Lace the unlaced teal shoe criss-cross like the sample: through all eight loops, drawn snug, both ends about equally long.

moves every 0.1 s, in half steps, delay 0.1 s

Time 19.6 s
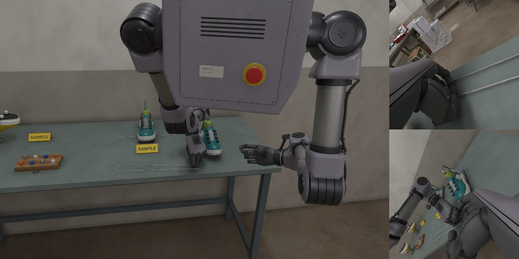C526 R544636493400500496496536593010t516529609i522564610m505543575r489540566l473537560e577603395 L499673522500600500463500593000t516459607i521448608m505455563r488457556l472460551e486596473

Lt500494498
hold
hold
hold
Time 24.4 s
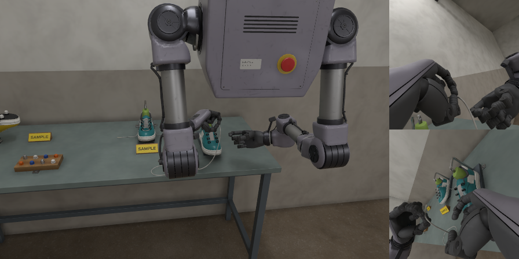C526 R537636522407500463466536587010t516529609i522564610m505543575r489540566l473537560e601603442 L524624527575553540474579445000t516459608i521448609m505455564r488458557l472460552e492601419

hold
hold
hold
hold
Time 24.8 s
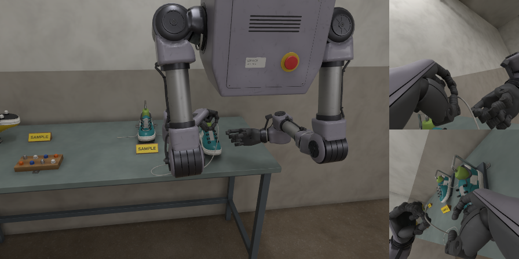C526 R536636523408500461464536586010t516529609i522564610m505543575r489540566l473537560e601603444 L523624528574553542475579444000t516459608i521448609m505455564r488458557l472460552e493601419

hold
hold
hold
hold
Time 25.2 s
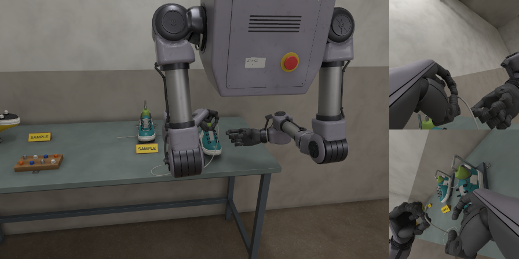C526 R536636524408500461464536586010t516529609i522564610m505543575r489540566l473537560e601603444 L523624528574553542475579444000t516459608i521448609m505455564r488458557l472460552e493601419

hold
hold
hold
hold
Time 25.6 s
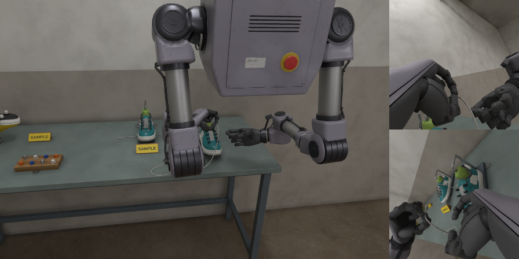C526 R536636524408500461464536586010t516529609i522564610m505543575r489540566l473537560e601603444 L523624528574553542475579444000t516459608i521448609m505455564r488458557l472460552e493601419

R487502499495490502500t500501500
R474504501487482506500i500499500
R467504502484478507500
R467504498487478506500
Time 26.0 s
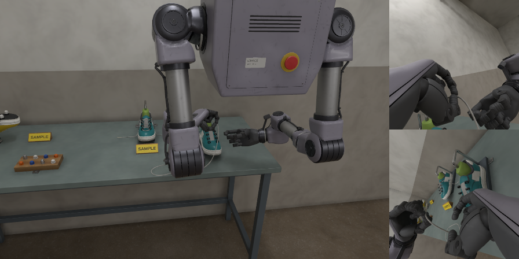C526 R533636523412495454456540580009t516529609i522564610m505543575r489540566l473537560e597605450 L523624528574553542475579444000t516459608i521448609m505455564r488458557l472460552e493601419

R465502491490482505500
R466500487493490502500
R475500486
R485500490500498500500
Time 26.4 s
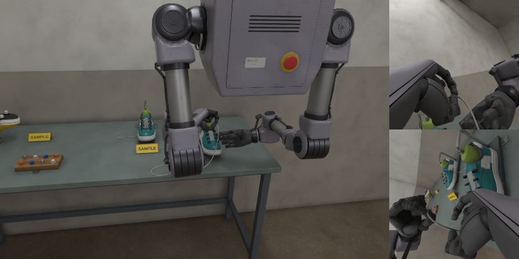C526 R526636521417489445446544572009t516529609i522563609m505543575r489540566l473537560e590605452 L523624528574553542475579444000t516459608i521448609m505455564r488458557l472460552e493601419

R491500494500498500500
R494498498
hold
hold
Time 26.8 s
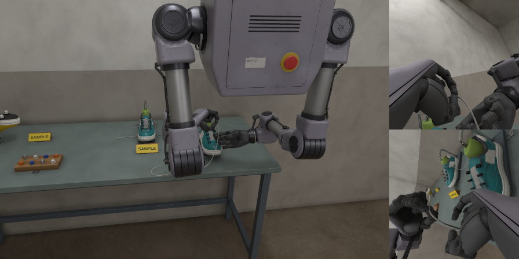C526 R524636520418489444446544572009t516529609i522563609m505543575r489540566l473537560e589605452 L523624528574553542475579444000t516459608i521448609m505455564r488458557l472460552e493601419

hold
Rt500501500i500498500
Rt500504500i500495500
hold
Rt500504500i500495500
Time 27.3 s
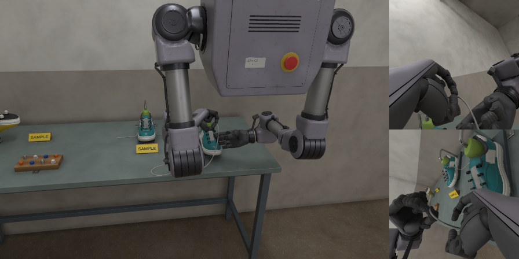C526 R524636520418489444446544572004t516532609i522559610m505543575r489540566l473537560e589605452 L523624528574553542475579444000t516459608i521448609m505455564r488458557l472460552e493601419

Rt500503500i500495500
Rt500503500i500495500
Rt500503500i500495500
Rt500504500i500495500
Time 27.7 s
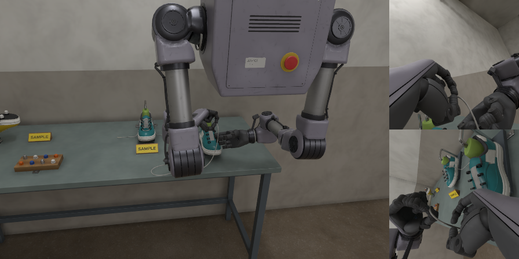C526 R524636520418489444446544572000t516536609i521554610m505543575r489540566l473537560e589605452 L523624528574553542475579444000t516459608i521448609m505455564r488458557l472460552e493601419

Rt500504500
Rt500504500
Rt500505500i500498500
Rt500505499i500496498
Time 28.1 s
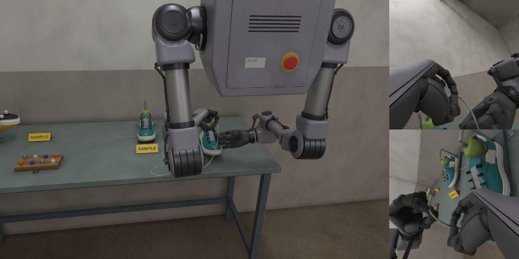C526 R524636520418489444446544572000t516539609i521551610m505543575r489540566l473537560e589605452 L523624528574553542475579444000t516459608i521448609m505455564r488458557l472460552e493601419

Rt500506499
Rt500502498i500498498
Rt500505497i500496497m500500498r500500499l500500499
Rt500506496i499494496m500500497r500500497l500500497
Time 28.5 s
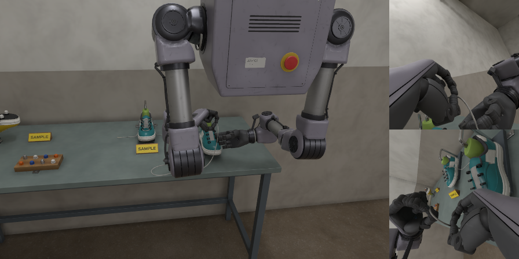C526 R524636520418489444446544572000t516540609i521551610m505544574r489540566l473537560e589605452 L523624528574553542475579444000t516459608i521448609m505455564r488458557l472460552e493601419

R500502500496500499500m500500497 L500502500
R500506494477500493500m500500497r500500497 L499508502500504506500
R498510488457498489500m500500497r500500497l500500498 L497514503499508514500
R497510486449498488500m500500497l500500498 L496518505500508517500
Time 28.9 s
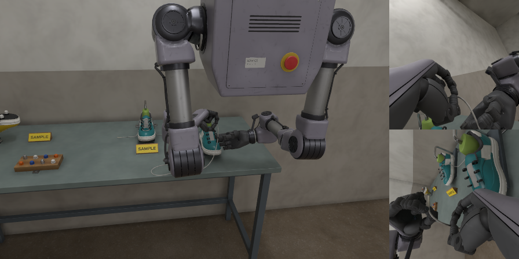C526 R524637519417484446448557563000t516540609i521551610m505544570r489540562l473537557e588605451 L523625529572556540470578445000t516459608i521448609m505455564r488458557l472460552e493602420

R499510487448500486500m500500497r500500497l500500498 L496520505500508517500
R501510487452500485500m500500497r500500497l500500498 L497522503500508517500
R498510488455500484500m500500497l500501498 L497522503500508517500
R497510490455502484500m500500497r500501498 L496524505500508517500
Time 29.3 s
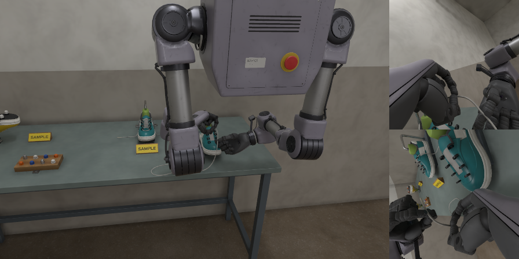C526 R524639516415474454455581538000t516540609i521551610m505544567r489540559l473538554e585605451 L522630529567565536457573447000t516459608i521448609m505455564r488458557l472460552e493602424

R497510490456502485500m500501498l500501498 L497524503499506514500
R499510491459502484500r500502499 L497524501499506513500
R498512493459502484500l500501499 L497526503499506513500
R498512495464502484500 L499526504499506513500
